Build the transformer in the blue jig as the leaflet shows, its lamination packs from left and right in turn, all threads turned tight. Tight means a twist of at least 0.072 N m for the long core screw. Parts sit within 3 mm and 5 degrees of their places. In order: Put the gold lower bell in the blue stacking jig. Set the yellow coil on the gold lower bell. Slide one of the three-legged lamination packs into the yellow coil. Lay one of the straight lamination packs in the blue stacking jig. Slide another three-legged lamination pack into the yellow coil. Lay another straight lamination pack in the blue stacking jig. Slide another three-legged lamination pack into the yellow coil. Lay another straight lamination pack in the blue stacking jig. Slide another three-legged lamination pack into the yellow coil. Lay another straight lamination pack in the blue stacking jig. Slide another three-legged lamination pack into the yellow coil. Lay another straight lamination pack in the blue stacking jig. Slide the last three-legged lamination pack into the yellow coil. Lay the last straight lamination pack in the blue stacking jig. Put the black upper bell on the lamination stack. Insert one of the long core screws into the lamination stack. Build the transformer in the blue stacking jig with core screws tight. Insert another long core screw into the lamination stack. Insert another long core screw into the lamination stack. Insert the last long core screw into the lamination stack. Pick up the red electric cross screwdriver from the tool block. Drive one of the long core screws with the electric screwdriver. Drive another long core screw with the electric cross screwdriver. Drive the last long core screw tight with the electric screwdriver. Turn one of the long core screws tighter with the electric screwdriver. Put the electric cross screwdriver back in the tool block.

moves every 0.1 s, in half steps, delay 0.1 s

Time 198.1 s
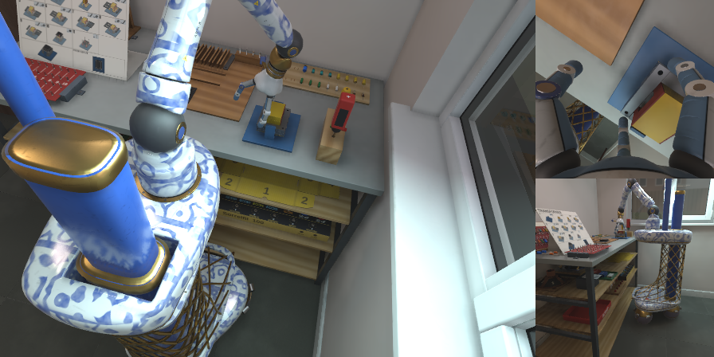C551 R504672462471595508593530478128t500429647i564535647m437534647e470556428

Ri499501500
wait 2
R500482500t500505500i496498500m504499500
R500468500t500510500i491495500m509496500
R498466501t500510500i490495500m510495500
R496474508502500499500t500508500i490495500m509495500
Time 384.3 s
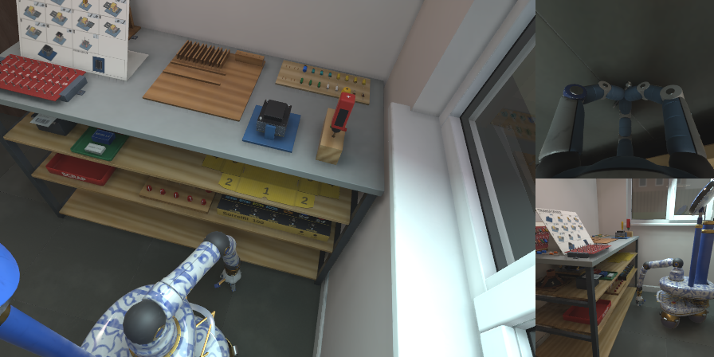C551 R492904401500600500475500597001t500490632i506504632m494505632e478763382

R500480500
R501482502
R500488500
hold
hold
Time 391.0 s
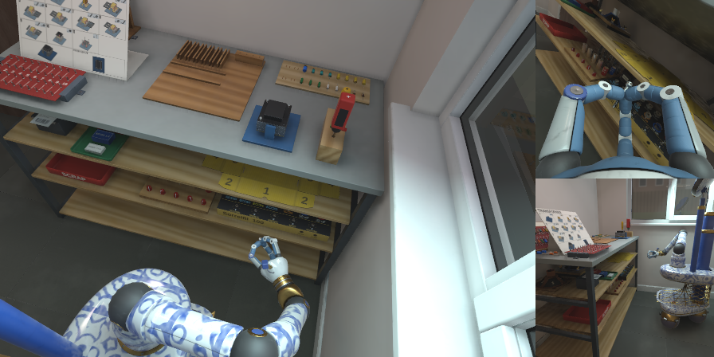C551 R514742377455505589589500545001t500490632i506505632m494505633e508677281

R500456500e503458501
R500454500e501454502
R500452500e500454500
R500454500e500454500
R500454500e500454500
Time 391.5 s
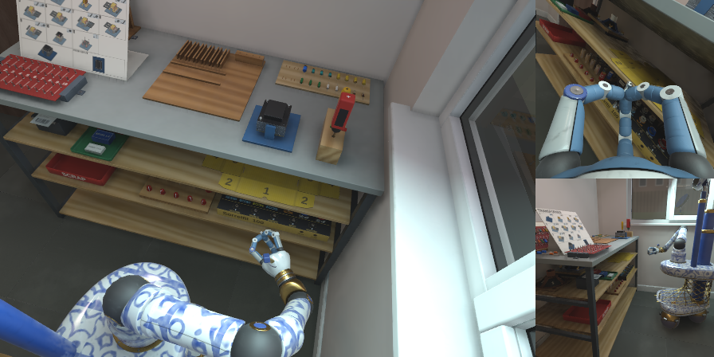C551 R514729377455505589589500545001t500490632i506505632m494505633e508663281

R500456500e501456502
R498454501e500456500
R500456500e500458500
R500456500e500458500
R500458500e500458500
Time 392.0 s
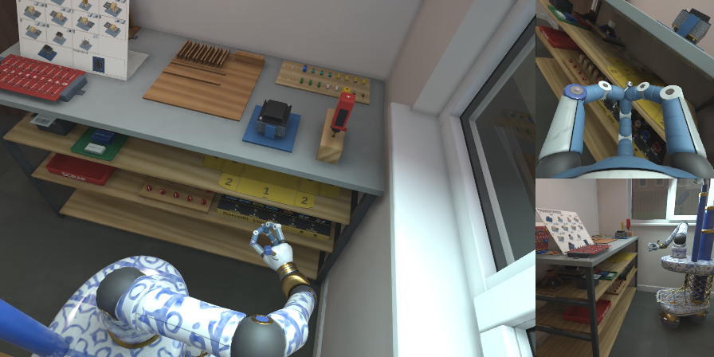C551 R514719377455505589589500545001t500490632i506505632m494505633e508654281

R500458500e500458500
R500456500e500458500
R500456500e500458500
R500458500e501460502
R500460500e501460502
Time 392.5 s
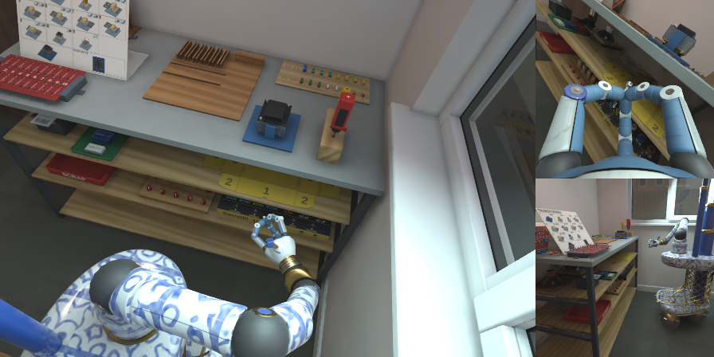C551 R514706377455505589589500545001t500490632i506505632m494505633e508641281

R500460500e500460500
R500460500e500460500
R500460500e500462500
R498460501e500462500
R498460501e500462500
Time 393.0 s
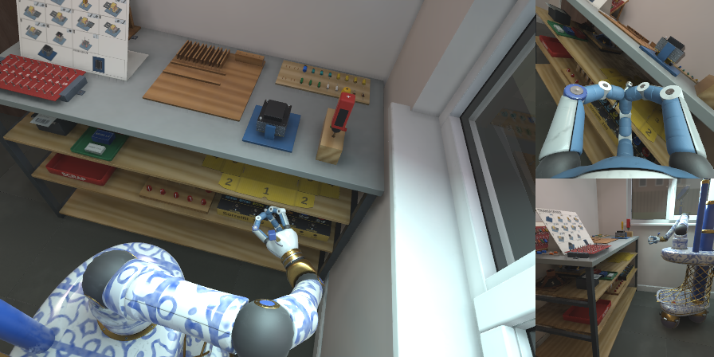C551 R514696377455505589589500545001t500490632i506505632m494505633e508631281

R500460500e500462500
R500462500e500462500
R500462500e501462502
R500462500e503462501
R500466500e504464499
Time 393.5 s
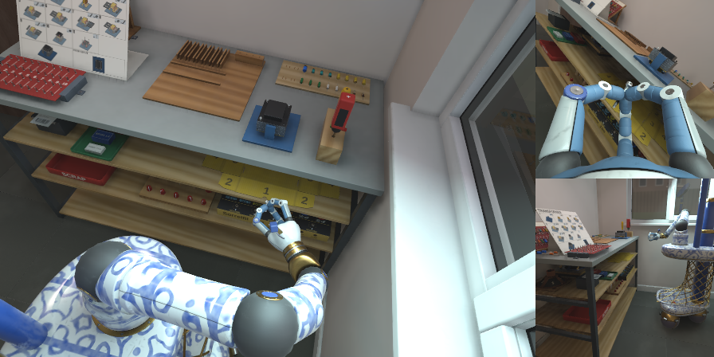C551 R514687377455505589589500545001t500490632i506505632m494505633e508623281

R500472500e504472499
R500480500e503478501
R500486500
R500492500
hold
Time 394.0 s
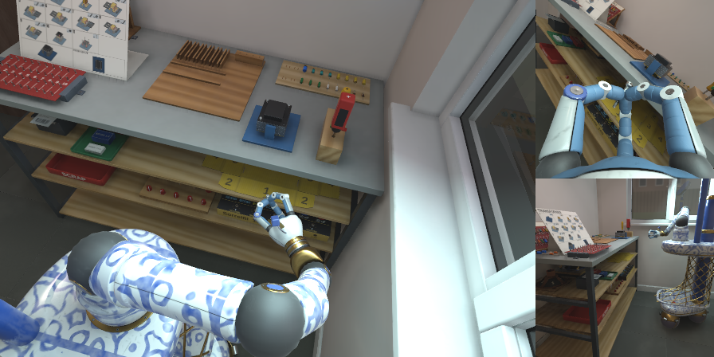C551 R514681377455505589589500545001t500490632i506505632m494505633e509616281

hold
hold
R500496500
R500486500e500488500
R500470500e500472500
R500456500e500458500
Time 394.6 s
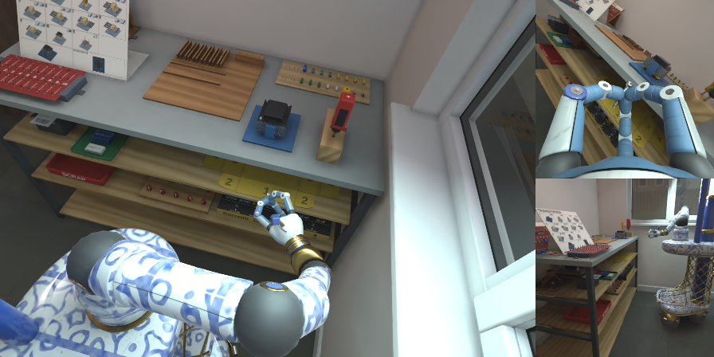C551 R514678377455505589589500545001t500490632i506505632m494505633e508613281

R500446500e497448499
R500446500e498448501
R500450500e500452500
R500454500e500456500
R500458500e500458500
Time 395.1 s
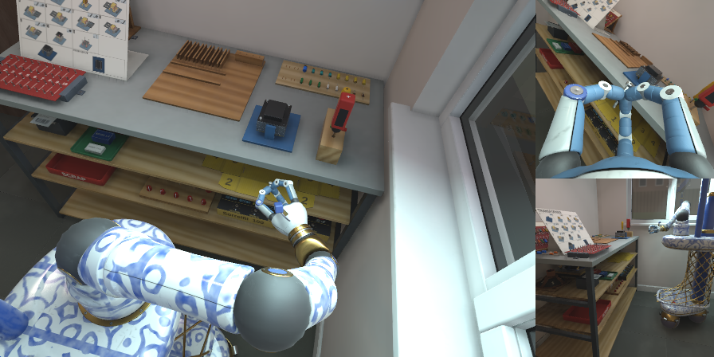C551 R514664377455505589589500545001t500490632i506505632m494505633e508600281

R498458501e501460502
R498458501e501458502
R500466500e503466501
R500482500e504480499
R500494500
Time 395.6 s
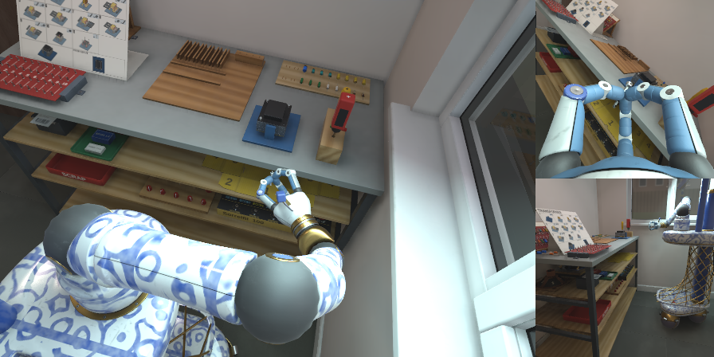C551 R514656377455505589589500545001t500490632i506505632m494505633e509591281

hold
hold
hold
hold
B502500500
B508500500
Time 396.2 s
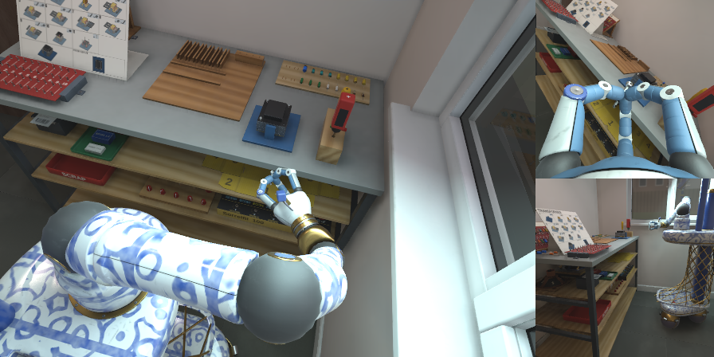C551 R514656377455505589589500545001t500490632i506505632m494505633e509591281

B516500500
B524500500
B531500500
B537500500
B542500500
